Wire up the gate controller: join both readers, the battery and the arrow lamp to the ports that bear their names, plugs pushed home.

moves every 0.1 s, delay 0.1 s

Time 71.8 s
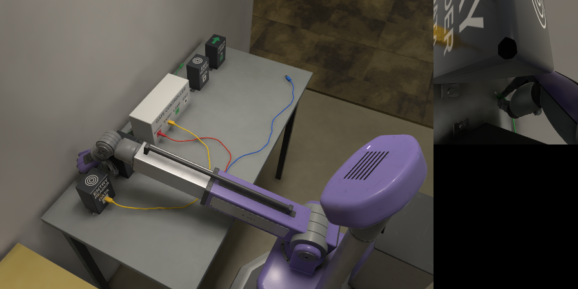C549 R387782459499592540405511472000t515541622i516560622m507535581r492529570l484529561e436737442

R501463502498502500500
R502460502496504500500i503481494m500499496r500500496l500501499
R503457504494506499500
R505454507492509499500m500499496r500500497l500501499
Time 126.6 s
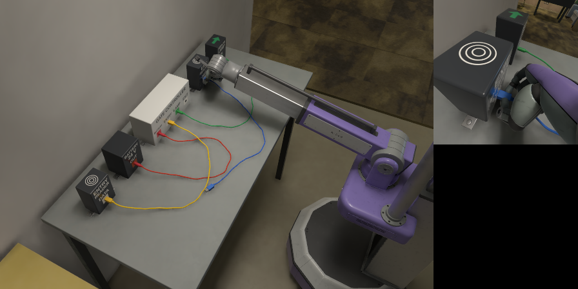C549 R489782587457590510546512588000t518535605i519560605m507532570r492529564l482531556e523740545

Rt500499500i500500499r500501500l501500500
Rt501499500i500501500
Rt500495499i499504500m500500501l500500501
Rt500491500i499509501m500501508r500500503l500499505
Rt499491500i499507501m500501511l500500509
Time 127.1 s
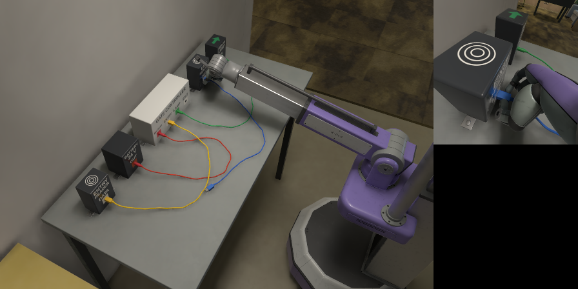C549 R489782587457590510546512588004t518529605i518565605m507532572r492529565l483531557e523740545

Rt499497499i499504500m500502511r499501510l500501510
R501498499t500501499m500503509l500501505
R502495498i500499500r499501507
R505490493500499500500l500501502
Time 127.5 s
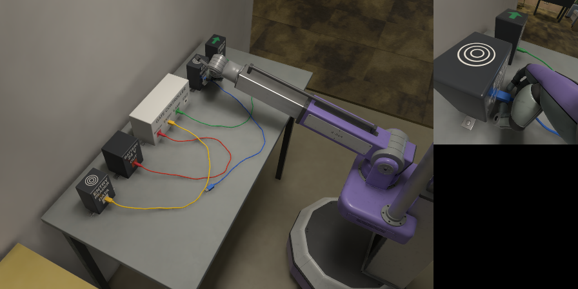C549 R489781587457590510546512588011t517526604i517569605m507535584r491530575l482532565e523740545

R507484485500497500500m499501502r500501502l500501505
R509482472500493500500
R509484458500490500500r500501501l500500502
R509489447501487500500l500500502
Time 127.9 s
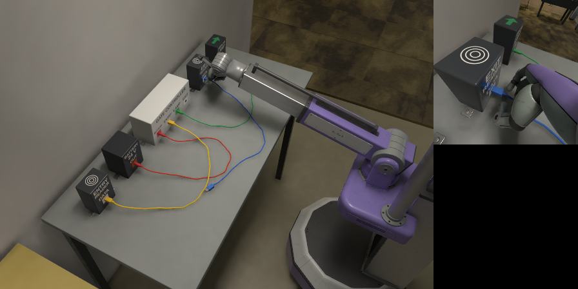C549 R492775579457590508541512591010t518527604i518568605m506536586r491531578l482532569e526735540

R508494442501486500500
R507498441501485499500
R506499440501484499500
R506501440501484500500
